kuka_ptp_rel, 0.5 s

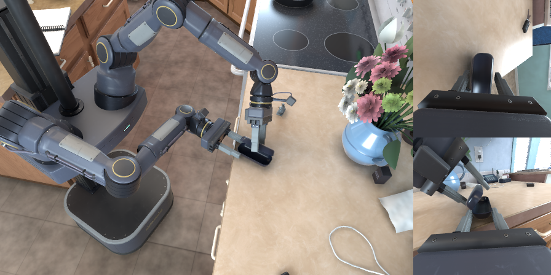R joints -5 104 61 81 -8 -93 100, 597 159 10, 100 -2 -4, -2 -100 0, 45. L joints -11 49 -35 73 56 59 144, 646 173 46, 33 -58 -74, -1 -79 61, 58. Torso joints 508. Camera 798 -363 791, -32 51 -80, 84 54 0

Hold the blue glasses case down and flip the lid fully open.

R: GRIP(29.8)
L: PTP_REL {A1 -11.42, A2 -0.15, A3 -11.33, A4 -0.41, A5 -14.00, A6 -4.39, A7 8.28}
